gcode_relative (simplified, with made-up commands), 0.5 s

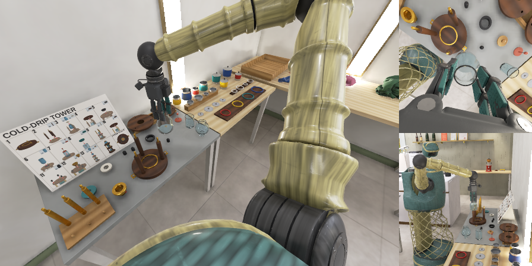R 639 -285 276, 0 0 -100, 48 -88 1, 44. Camera 114 -54 670, 56 -47 -68, -64 -77 0

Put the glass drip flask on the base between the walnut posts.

G91 G1 X3.1 Y62.1 Z13.1 A0.1 B0.4 C4.5 S30.2
